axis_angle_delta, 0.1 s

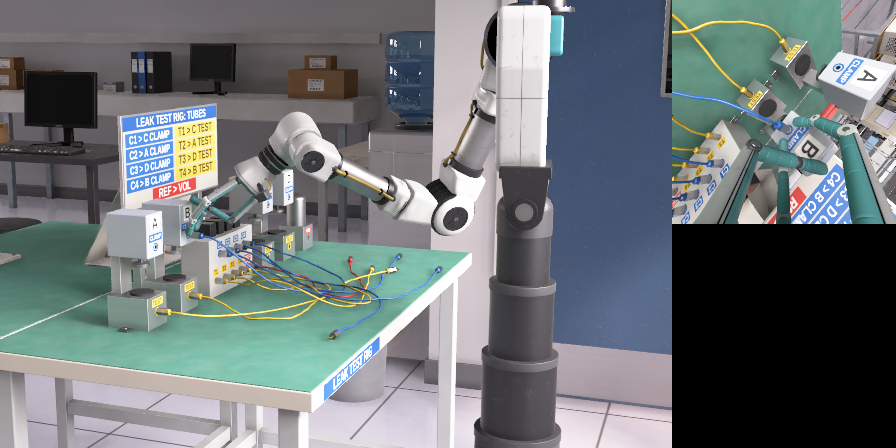R 661 -85 168, 73 7 -68, 68 6 73, 49, tips 0 53 154, 23 8 201, -13 7 197. Base. Camera -22 1854 562, 20 -96 -18, -98 -20 0

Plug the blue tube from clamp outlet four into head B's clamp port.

position: 0.0 0.0 -0.1; rotation: -0.19 0.93 0.31 0.1; gripper: 5.6; thumb: 0.0 0.0 0.0; index: -0.4 -0.3 0.0; middle: -1.5 0.8 0.3
base: 0.0 0.0 0.0
